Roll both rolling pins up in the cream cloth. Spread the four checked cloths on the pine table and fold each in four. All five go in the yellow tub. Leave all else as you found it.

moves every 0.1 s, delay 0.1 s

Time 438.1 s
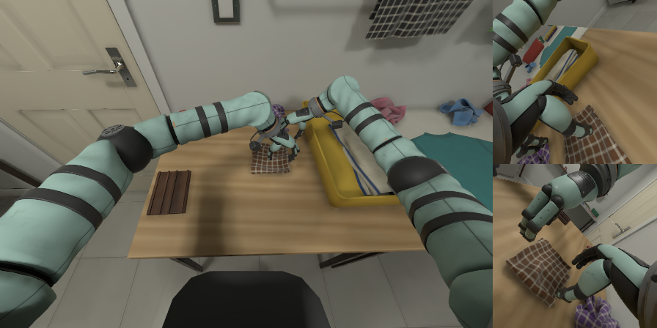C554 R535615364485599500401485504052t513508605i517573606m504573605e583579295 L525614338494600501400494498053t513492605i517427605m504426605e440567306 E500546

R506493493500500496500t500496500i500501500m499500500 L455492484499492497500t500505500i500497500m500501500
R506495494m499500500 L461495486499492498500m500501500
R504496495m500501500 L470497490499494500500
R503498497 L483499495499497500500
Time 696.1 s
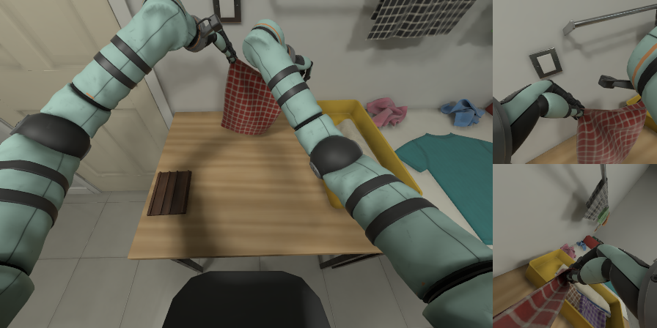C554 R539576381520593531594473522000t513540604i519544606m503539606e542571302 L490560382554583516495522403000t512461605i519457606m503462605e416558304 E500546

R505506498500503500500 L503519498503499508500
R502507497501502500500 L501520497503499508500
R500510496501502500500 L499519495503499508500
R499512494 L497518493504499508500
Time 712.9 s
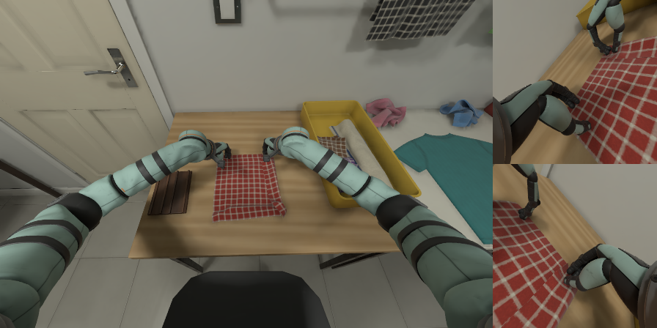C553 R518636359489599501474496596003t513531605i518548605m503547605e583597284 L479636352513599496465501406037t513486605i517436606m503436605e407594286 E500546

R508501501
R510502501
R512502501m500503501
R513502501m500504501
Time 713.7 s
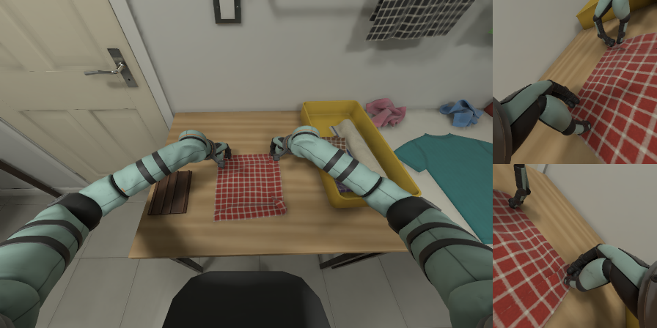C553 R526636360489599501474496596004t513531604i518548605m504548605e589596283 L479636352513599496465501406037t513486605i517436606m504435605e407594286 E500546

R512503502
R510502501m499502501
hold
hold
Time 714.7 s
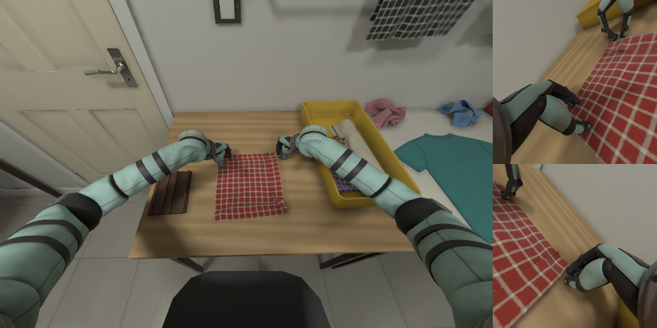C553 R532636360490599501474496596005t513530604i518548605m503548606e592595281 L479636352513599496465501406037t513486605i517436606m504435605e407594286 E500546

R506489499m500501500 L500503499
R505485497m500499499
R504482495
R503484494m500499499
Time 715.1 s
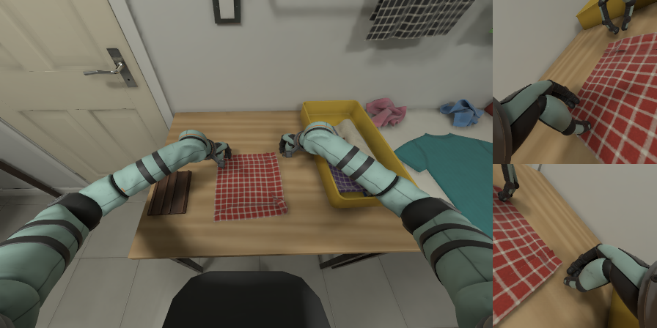C553 R534632359489599501474496596005t513530604i518548605m503549607e594593281 L479636352513599496465501406037t513486605i517436606m503436605e407594285 E500546

R502488494
R500493496
hold
hold
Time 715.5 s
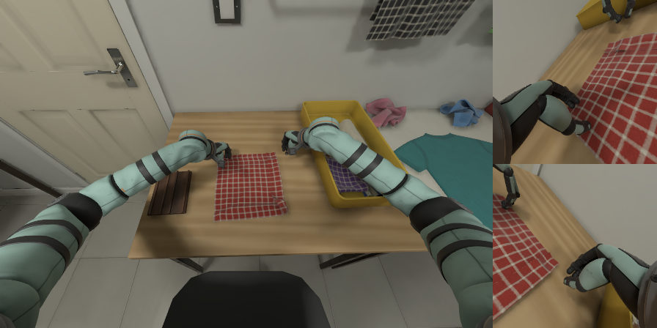C553 R535627357489599501474496596005t513530604i518548605m503548606e597592280 L479636352513599496465501406037t513486605i517436606m503436605e407594285 E500546

hold
hold
hold
R499498500
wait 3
R492499497500502499500t500496500i500505500m500504500 Lm500497502
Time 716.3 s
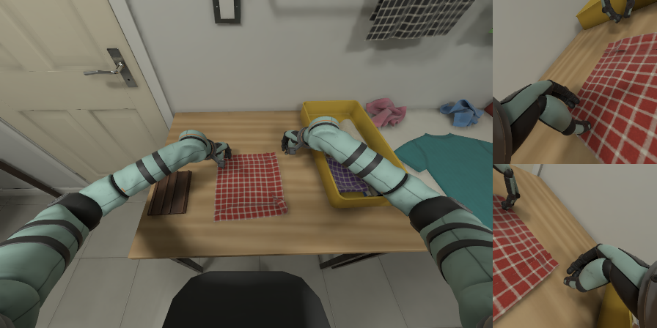C553 R535627357489599501474496596005t513530604i518548605m503548606e596592281 L479636352513599496465501406037t513486605i517436606m503436605e407594285 E500546

R483499493499504498500t500497500i500503500m500503500
R476500490499505497500t500492500i500508500m500508500
R473501489499506497500t500498500i500502500m500502500
R474501488499506497500t500493500i500507500m500506500
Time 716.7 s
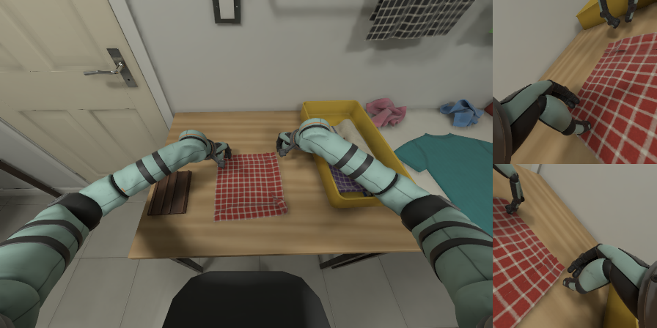C553 R529627355492600501479498598012t513527604i518552605m503552606e592593282 L479636352513599496465501406037t513486605i517436606m503436605e407594285 E500546

R476502488499506496500t500498500i500502500m500502500 Lm500497501
R479503488500505497500t500493500i500507500m500507500
R481504487500505497500t500498500i500502500m500502500
R483506488500505497500t500493500i500507500m500506500
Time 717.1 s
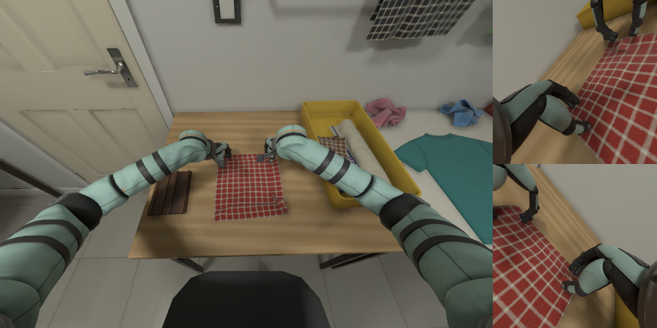C553 R518629350497600500487500599023t513522604i518557605m503557606e583597285 L479636352513599496465501406037t513486605i517436606m504436605e407594285 E500546

R485508489500504498500t500498500i500502500m500501500
R490508492t500493500i500506500m500507500
R496507495500501499500t500489500i500510500m500511500
R500507498t500487500i500513500m500513500
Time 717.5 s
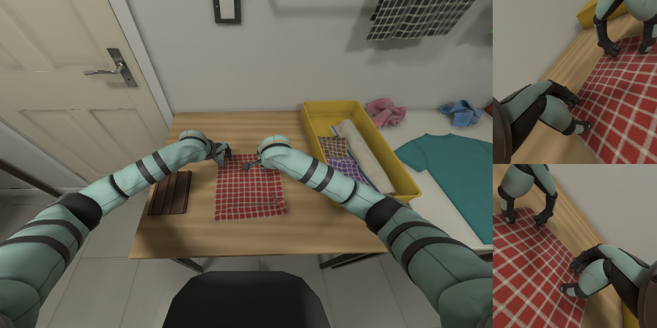C553 R512632346500600500493500600032t513517604i518562605m503562606e577600284 L479636352513599496465501406037t513486605i517436606m504436605e407594285 E500546

R501507499
R501505499
R502503499i500501500
hold
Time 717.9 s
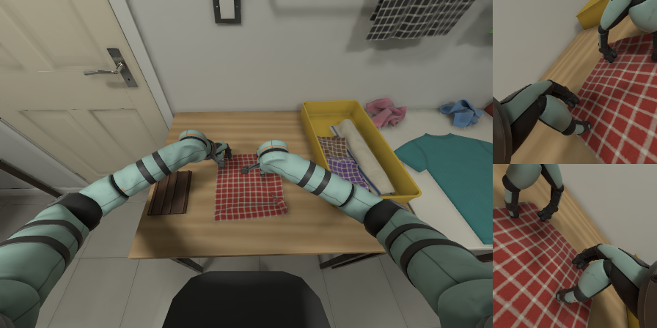C553 R512636345501600500494500600057t512505604i518575605m503574606e577601283 L479636352513599496465501406037t513486605i517436606m504436605e407594285 E500546

hold
hold
R502499500
R504499500 Lm499497502
R506499500
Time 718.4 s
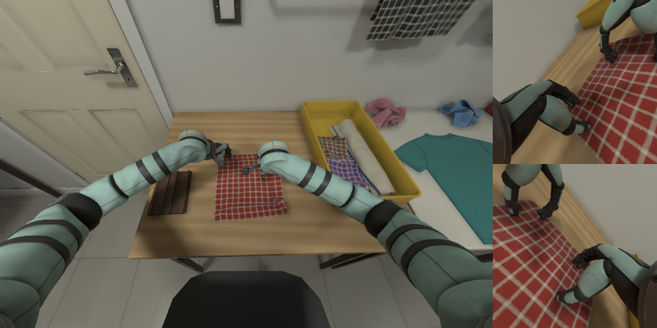C553 R512636345501600500494500600058t513504604i518574605m503575606e577602283 L479636352513599496465501406037t513486605i517436606m504436605e407594285 E500546

R507499500
R507499500
R507499500 Lm500497502
R508499499
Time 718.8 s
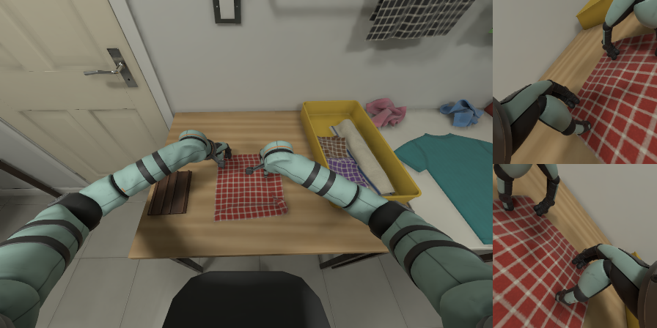C553 R515636345501600500494500600058t512504604i518574605m503575606e580601282 L479636352513599496465501406037t513486605i517436606m503436605e407594285 E500546

R508499499
R507499500
R508499500e508496500
R509499500
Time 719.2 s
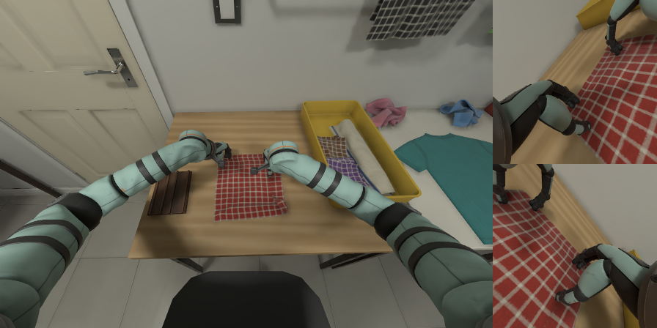C553 R519636345500600500494500600058t513504604i518574605m503575606e582601281 L479636352513599496465501406037t513486605i517436606m503436605e407594285 E500546

R509499500
R509499500
R508499500
R505499500
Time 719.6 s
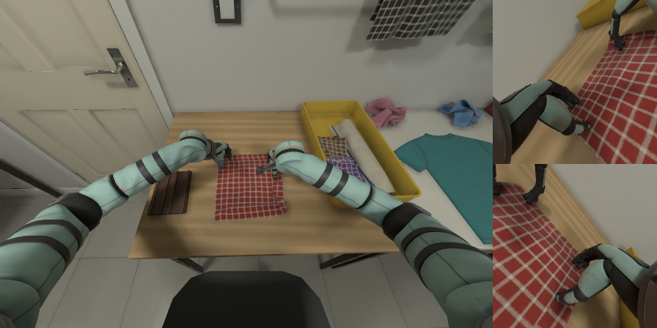C553 R523636345501600500494500600058t513504604i518574605m503575606e586600280 L479636352513599496465501406037t513486605i517436606m503436605e407594285 E500546

hold
hold
hold
hold
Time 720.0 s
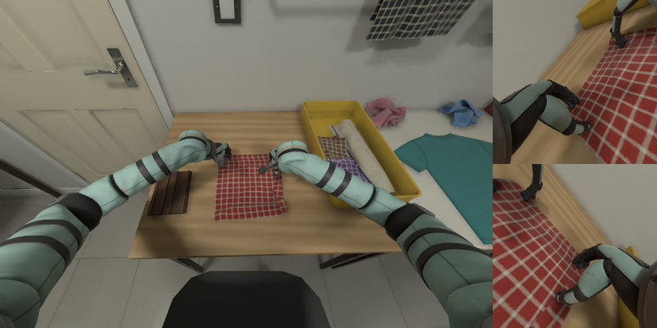C553 R524636345501600500494500600058t513504604i518574605m503575606e587600280 L479636352513599496465501406037t513486605i517436606m503436605e407594285 E500546

R502499500
R505499500 Lm500497501
R507499499m500500499
R509499499
R510499500 L500502499
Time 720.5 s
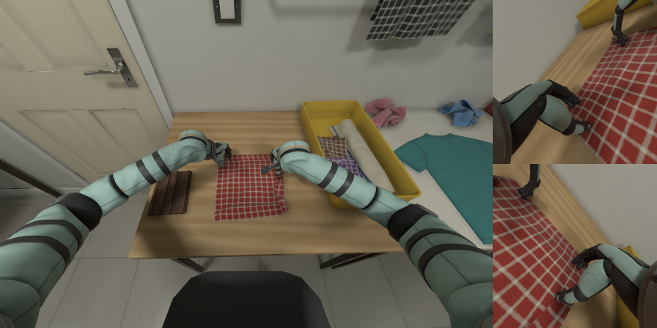C553 R526636345501600500494500600058t513504604i518574605m503575605e588599279 L479636352513599496465501406037t513486605i517436606m504436605e407594285 E500546

R510498500
R510498500 L500503499
R510499500m500501501 Lm499497502
R510499500
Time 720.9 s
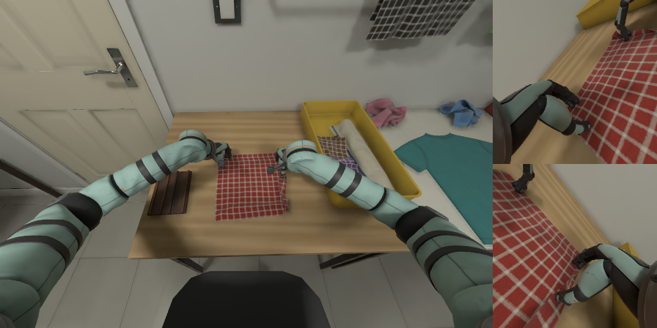C553 R530636345501600500494500600058t513504604i518574605m503574605e592599278 L479636352513599496465501406037t513486605i517436606m504436605e407594285 E500546

R510499500 Lt499500500
R510499500
R510499500m500499500
R509499500
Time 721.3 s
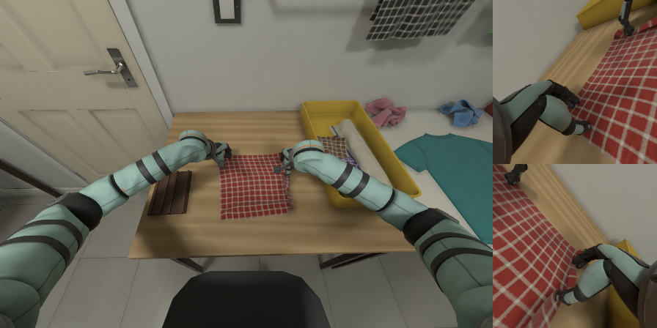C553 R535636346501600500494500600058t513504604i518574605m503575606e595598276 L479636352513599496465501406037t513486605i517436606m503436605e407594285 E500546

R509498500
R509497500
R509496500
R508493500 Lm500496502
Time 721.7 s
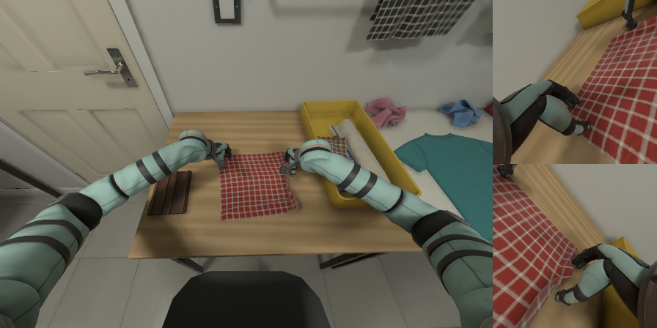C553 R539636346501600500494500600058t513504604i518574605m503575606e598597275 L479636352513599496465501406037t512486605i517436606m503436605e407594285 E500546

R506490499
R503487499
R501486500
R500490500
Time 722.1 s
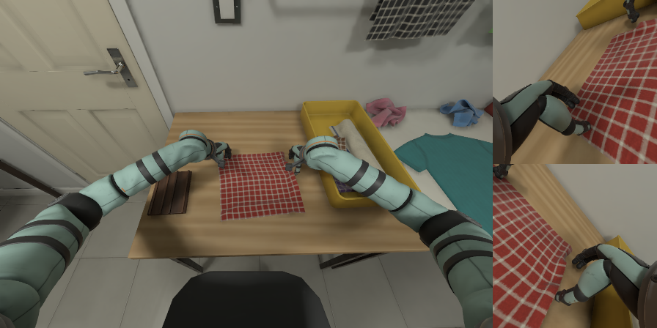C553 R542632346500600500494500600058t513504604i518574605m503575606e600595275 L479636352513599496465501406037t512486605i517436606m503436605e407594285 E500546

hold
hold
hold
R498497490t500503500i500499500m500499500e504498498
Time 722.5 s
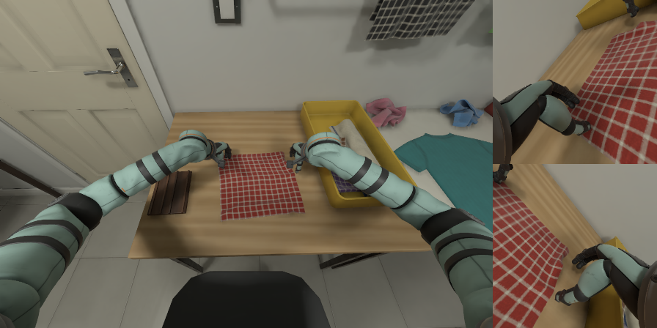C553 R542630346501600500494500600058t513504604i518574605m503575606e601594275 L479636352513599496465501406037t512486605i517436606m503436605e407594285 E500546

R497494479t500509500i500496500m500497499
R496493470498499500500t500501500i500500499m500499500
R495493465t500509500i500494500m500496500
R496495464498499500500t500501500i500498500m500498500
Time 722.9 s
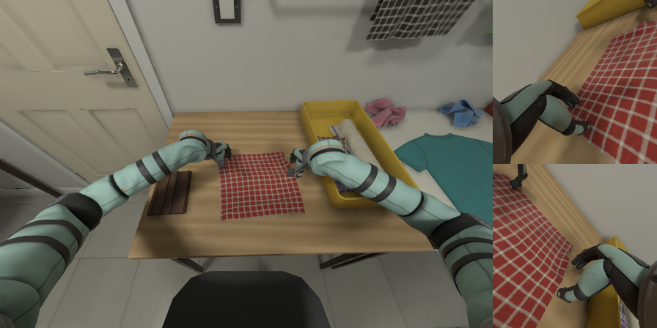C553 R540628336501600499493501600052t513508604i518572605m503573605e603594272 L479636352513599496465501406037t512486605i517436606m503436605e407594285 E500546

R497497465497499500500t500504500i500496500 Lm500496501
R498499465t500510499i500493500m500496500
R498500465498499500500t500499500i500498500m500497500
R498501465498499500500t500501500i500498500m500498500
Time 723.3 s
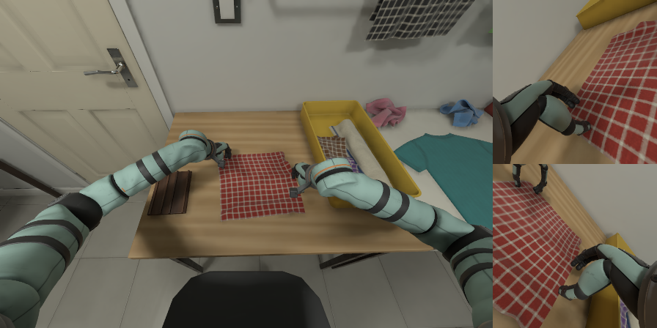C553 R539627320500600497492503600040t513515604i518566605m503569605e607595267 L479636352513599496465501406037t512486605i517436606m503436605e407594285 E500546

R498501467498499499500t500496500i500501500m500499500
R499502470t500498500i500501500m500499500
R499503474498500500500
R499503481 Lm500496502
